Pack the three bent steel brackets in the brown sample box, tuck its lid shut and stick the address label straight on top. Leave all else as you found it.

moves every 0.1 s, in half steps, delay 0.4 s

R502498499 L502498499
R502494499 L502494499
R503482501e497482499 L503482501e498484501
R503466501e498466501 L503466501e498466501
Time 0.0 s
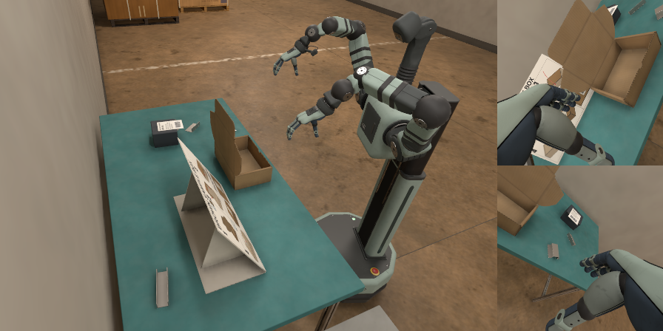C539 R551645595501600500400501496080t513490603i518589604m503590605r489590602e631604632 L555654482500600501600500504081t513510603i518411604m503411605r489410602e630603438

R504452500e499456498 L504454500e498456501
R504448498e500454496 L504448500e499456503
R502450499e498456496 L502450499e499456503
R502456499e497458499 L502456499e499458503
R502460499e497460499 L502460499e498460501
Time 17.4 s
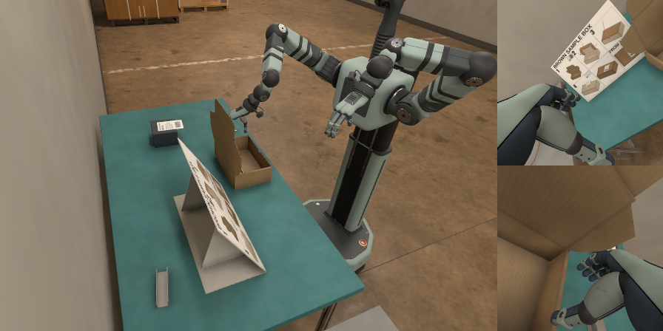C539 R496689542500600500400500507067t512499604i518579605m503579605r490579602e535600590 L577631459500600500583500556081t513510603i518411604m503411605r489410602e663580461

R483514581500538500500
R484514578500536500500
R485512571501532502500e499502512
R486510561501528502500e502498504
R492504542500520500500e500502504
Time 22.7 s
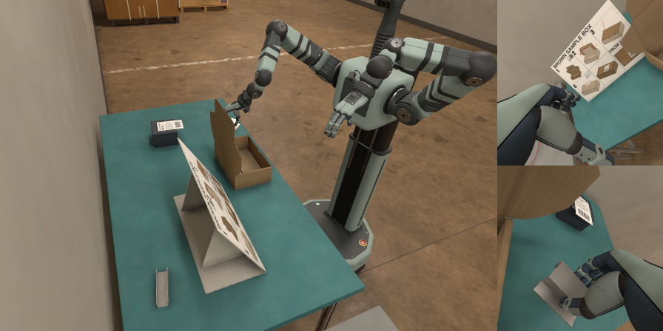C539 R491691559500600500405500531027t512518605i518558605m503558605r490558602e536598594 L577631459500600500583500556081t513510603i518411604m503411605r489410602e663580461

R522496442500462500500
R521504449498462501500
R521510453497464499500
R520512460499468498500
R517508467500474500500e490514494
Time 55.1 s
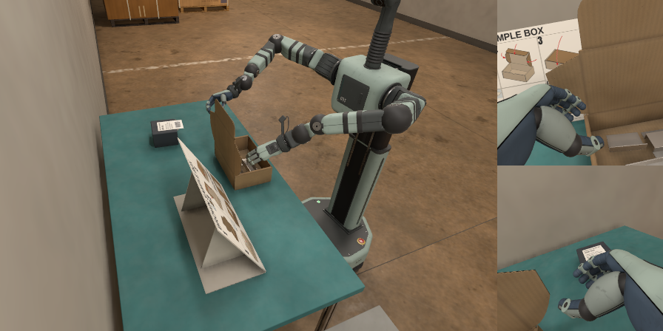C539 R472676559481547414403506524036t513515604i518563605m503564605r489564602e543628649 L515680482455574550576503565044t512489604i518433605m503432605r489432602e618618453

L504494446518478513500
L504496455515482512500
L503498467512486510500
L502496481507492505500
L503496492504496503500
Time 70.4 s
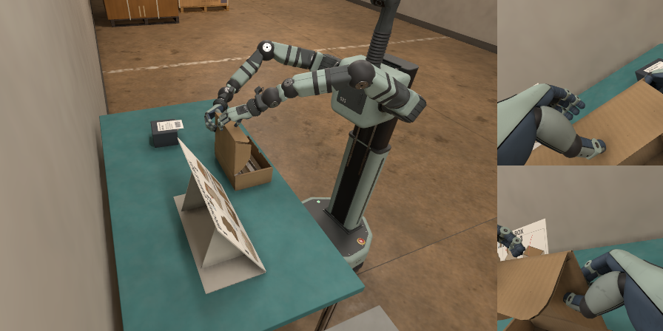C539 R477675526536534413408500461010t511524603i517547604m504547603r490548601e529625615 L489661506466589530590521538051t512493605i518430605m503430605r489429602e596600492

R479520502520516512500r500501500 L529510512
R480530492525518514500 L540512516496500497500t500499499
R481534485528518515500 L546514519
R482538482528518515500 L546520519496500502500
R483540480525518514500 L546524519496500505500t500501500
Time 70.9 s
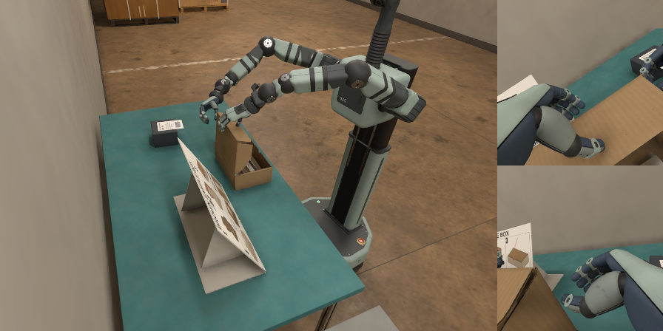C539 R469675536528544415405499468020t512523604i517555605m503555605r490555602e530620618 L492662507479593530592508539050t512492605i518430605m503430605r489429602e595600495

R485542476522516511500 L546526519496500506500
R492542471515510508500 L543530518497500508500m501501501
R502544461511504503500 L538534517496502509500t500500501
R513542451506498499500 L534534514494502510500
R523536439504494494500 L529532512495500512500t500498501r501502500
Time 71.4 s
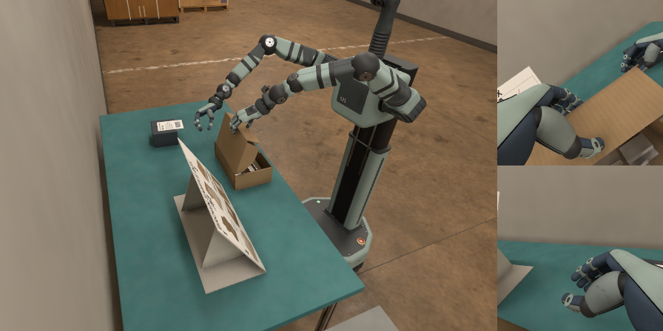C539 R463685533510565424402493481020t512523604i517555605m503555605r490556602e530617609 L502666511478594528591510539049t512491604i518430605m503429605r489428602e599594494

R530532433502492490500 L526530511494500514500t500497500
R539528431503490489500 L522530509493500517500t500494500i500503500r500501500e489516497
R540522434504490491500 L517526507495500516500t500491499i500505500m499503499
R540518441503490492500 L511522503496500513500
R536516457501492493500 L503518501i500504500
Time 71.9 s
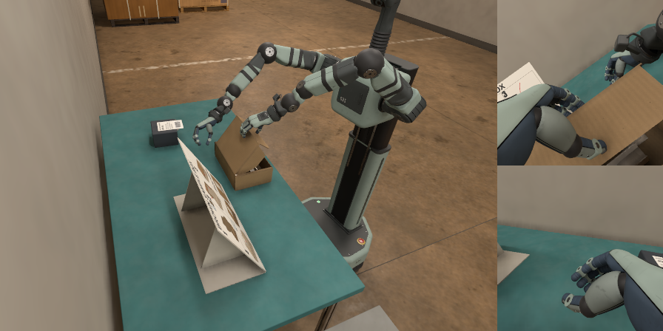C539 R464697521508571430402494482020t512523604i517555605m503555605r490556602e529623596 L511674515470592524590519538053t513495605i518430605m504429606r489428602e601592494

R529508474502496495500 L496514497t500493500i500504500m500504500r500501500
R525504483 L491512496t500493500i500504500
R517500489501498497500 L491512496501500497500t500492500
R511502495 L491514496t500493500i500502500m500502500r500501500
R504500498 L491516496t500495500i499500500m500501500
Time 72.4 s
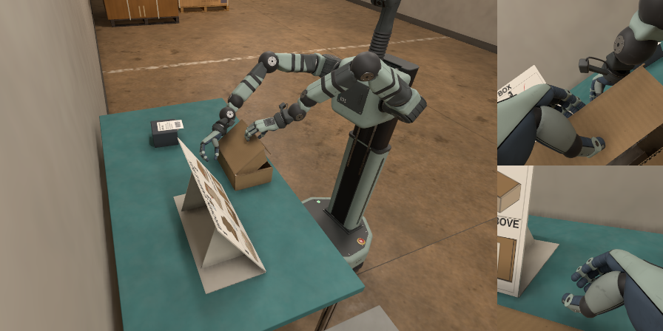C539 R473703505520572433404503474020t512523604i517555605m503555605r490556602e530628585 L514680517459589520587532537047t513491604i518433605m503430605r490428602e599594494

L494518496499500503500t500496500i500499500
Rt500500501 L496518497498500505500t500496500
L502518499496500506500t500497500
L503518501496500509500m500501500
L504520500496500513500t499497500
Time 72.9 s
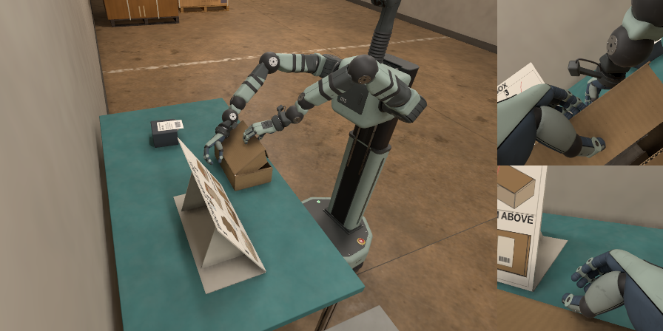C539 R477704502523572434404505472019t512523604i517555605m503555605r490556602e530628583 L512683516460589520587531537046t513492605i517435605m504432605r490430602e597598494

L505520502495500516500
L506520504492500515500e484528499
Rt500499500 L509520504493500517500e485536488
L508520503493500517500e485536488
L505518502494500514500m500501500e486532498
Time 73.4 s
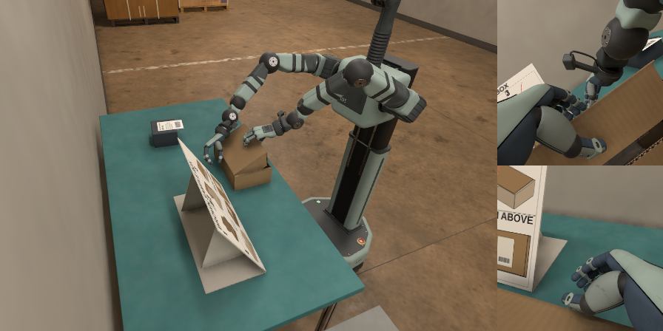C539 R477704502523572434404505472019t512524605i517555605m503555605r490556602e530628583 L513688516452586517584540536048t513494604i518434605m504431605r490430602e594602495

Rt500499500 L505514502495500512500
Rt500498500 L505508502497500511500
L503504501m500501500
hold
hold
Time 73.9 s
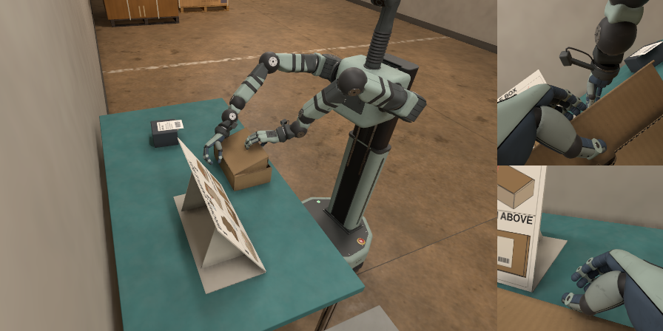C539 R477704502523572434404505472019t513524605i517555605m503555605r490556602e530628583 L514692516441580512578552533049t513494604i518434605m504431605r490430602e591608493

hold
Rt500494500i500504501m500504501r500504500 L500498500501498493500
Rt500489499i500507500m500508500r500507500 L500496500502496483500
Rt500484499i500510500m500510500r500510500 L499492498505496475500
Rt499481499i500509500m500509500r500509500 L499494498507496470500
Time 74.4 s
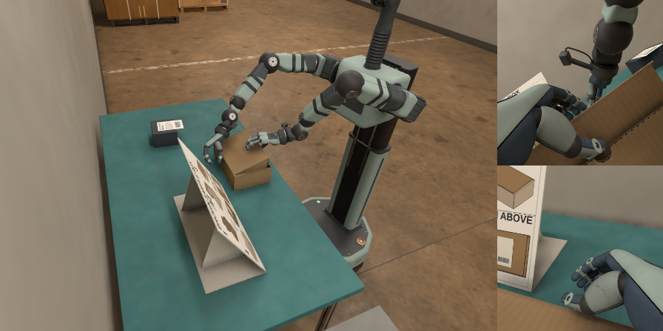C539 R477704502523572434404505472019t513524604i517555605m503555605r490556602e530628583 L515693517438578511576556532049t513494604i518434605m504431605r490430602e591610494

Rt499481499 L499494498509496466500
Rt499482499m500503500 L500494500510496463500t501491500i500501500
L501496497511496465500t502485500i500503500m499503501
Rt501487500 L501500497514498466500t501486500m499504500r500501500
R507496501 L501504497513498469500t501486500
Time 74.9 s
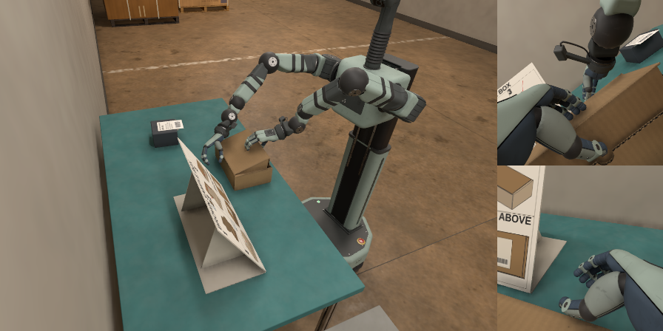C539 R476704502523572434404505473038t513515604i517566605m503566605r490567602e530628583 L515693517455588512585539536052t512497604i518434605m504430605r490430602e593606492

R505494502 L501506497513498473500t501486500
R501482506t502491499 L501510497510500477500t501488500m499503500r500501500
R497470511t501493499 L503514496511500481500t501490500i500499500r500501500
R489458519t501495499 L504516498508498485500
R482452525t500503500 L502514499506500490500t501497500i500495500m500498500
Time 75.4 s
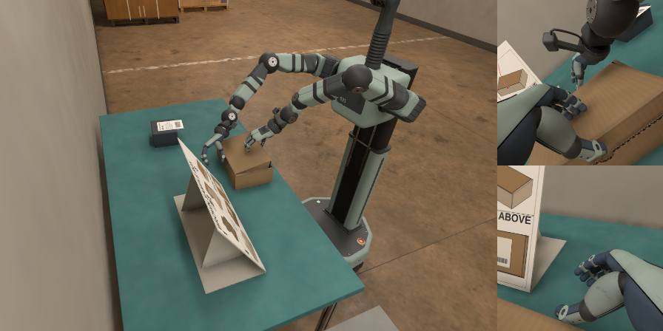C539 R476704503523572434404505472049t512506604i517568606m503568605r490568602e530628583 L516693518484596521592506539050t511497604i518437605m504430605r490429602e594604491

R478450532500500504500t499509501 L503512501504500494500t500501500m500499500r500502500
R477452539500500509500t499509501 L503506501504500494500t500504500i500494500m500497500r500499500
R476464549501502515500 L504496500
R472478559503504523500 L504484500t500503500r499499500
R470490567504504529500 L505470497
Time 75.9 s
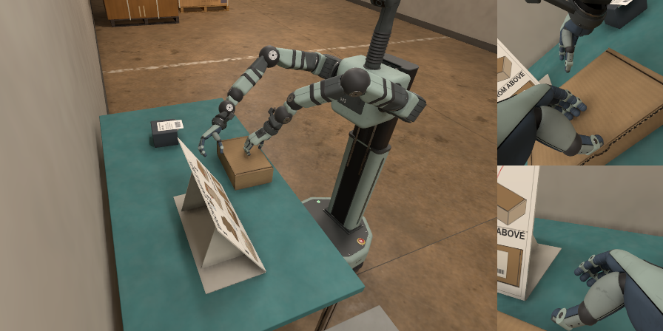C539 R472693508522572434404504472051t513504604i517568606m503568605r490568602e530621588 L516696517496596526592493539043t513488605i518433605m503431605r490430602e593607490

R468496573504506534500 L506462490500502500500
R469500575505506536500 L514462475498508501500
R469502575505506536500 L523466457496516502500
R469504575505506536500 L533474433496522500500
R467504576504506538500 L540484416493528499500r501500500
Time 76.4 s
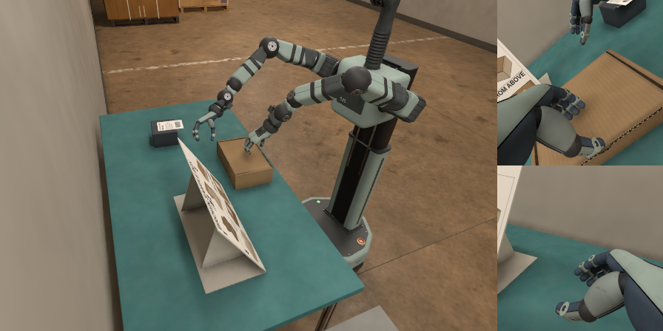C539 R464689523506576436404486475045t513510605i517568606m503568605r490568602e530616596 L516692517498596527592491539049t512492605i518430605m503430605r489429602e594605490

R467506576504506538500 L544490407493532499500
R468506577505506536500 L547490404493534499500
R468504577505506536500e493542530 L549490403491534500500
R469504575505506536500 L549490403491534500500
R472504568503504532500 L549490403493534499500
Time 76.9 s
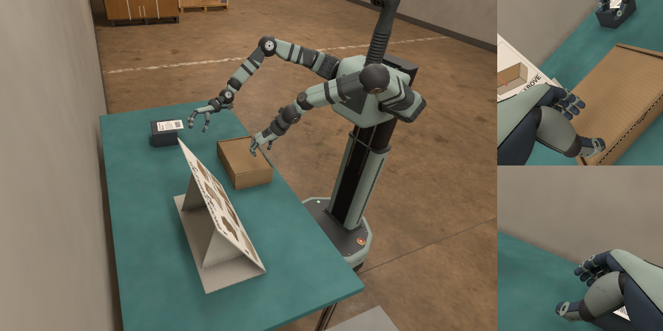C539 R454690544475576440413455479045t513510605i517568606m503568605r490568602e530617606 L523686501502598522598493521050t512492605i518429605m503430605r489429602e603598480

R476504558503504528500 L547490404493534499500
R484502540501504520500 L543490413493530499500
R492500524500502513500 L538492426493526499500
R497498513 L529494447496518500500
L519496468498512501500
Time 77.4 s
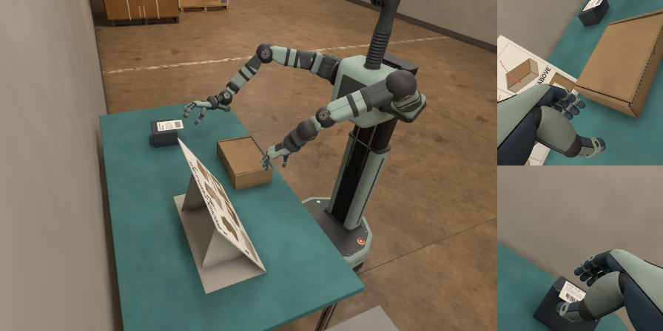C539 R443691566448566446432430480045t513510605i517568606m503568605r490568602e528630614 L536683471508599512599494486050t512492605i518429605m503430605r490429602e619597463

L511498486e502510490
Le497508495
hold
hold
hold
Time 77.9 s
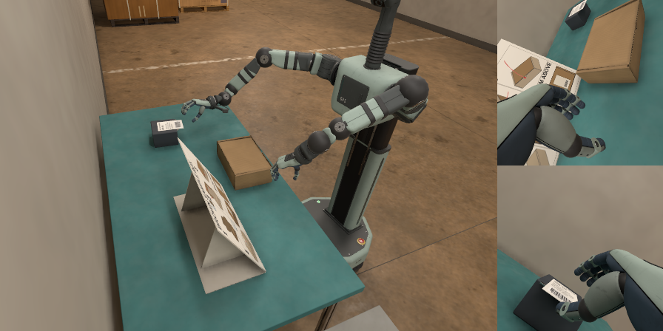C539 R442691569444563446436426480045t513510605i517568606m503568605r490568602e528634615 L542682458509599507596493471050t512492605i518429605m503430605r490429602e623598460

hold
L502498499
hold
L502500499
hold
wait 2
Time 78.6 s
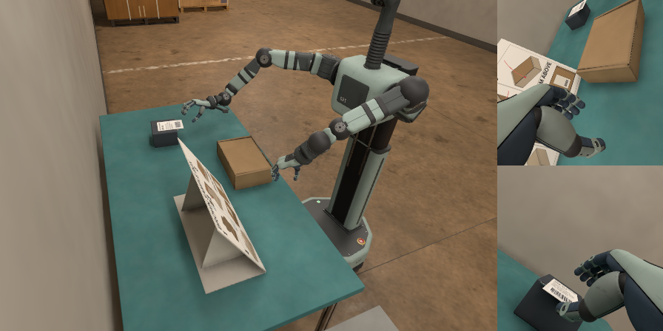C539 R442691569444563446436426480045t513510605i517568606m503568605r490568602e528634615 L542682458509599507596493472050t512492605i518429605m503430605r490429602e624598459

R497506499t500503500i500496500m500497500r500497500
R492516497t500504500i500495500m500495500r500495500
R487522496t500504500i500495500m500495500r500495500
R484524495t500504500i500494500m500495500r500495500
R481522494t500504500i500494500m500495500r500495500
R478516493t500504500i500494500m500495500r500495500
R478508493t500504500i500494500m500495500r500495500
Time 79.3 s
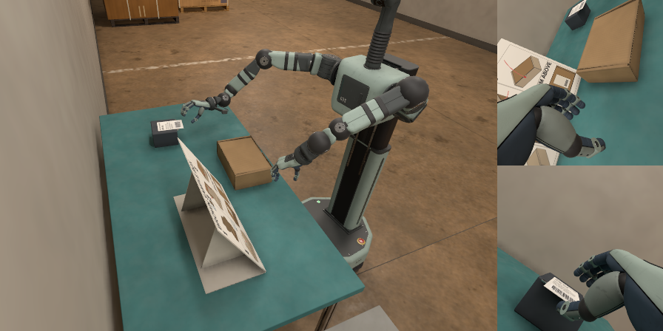C539 R440693569444563446436426480040t513512605i517565606m503566605r490566602e528636614 L542682458509599507596493472050t512492605i518429605m503430605r490429602e623598459

R480502492t500505500i500494500m500495500r500495500
R483500493t500505500i500494500m500495500r500495500
R491498496501502502500t500505500i500494500m500495500r500495500
R496496497t500505500i500494500m500495500r500495500
Rt500505500i500494500m500495500r500495500
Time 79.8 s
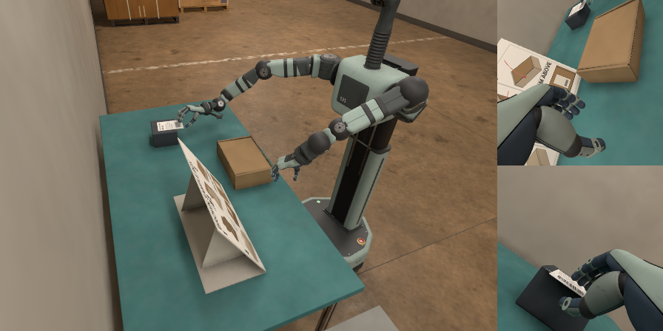C539 R433699567444563446436426480025t513518605i517555606m503557605r490558602e528649609 L542682458509599507596493472050t512492605i518429605m503430605r490429602e623598459

Rt500505500i500493500m500495500r500495500
R504498500t500506500m500495500r500500499
Rt500506500m500500499r500501499
Rt500503499m500498499r500499500
Rt500506497i500496498m500496498r500501500
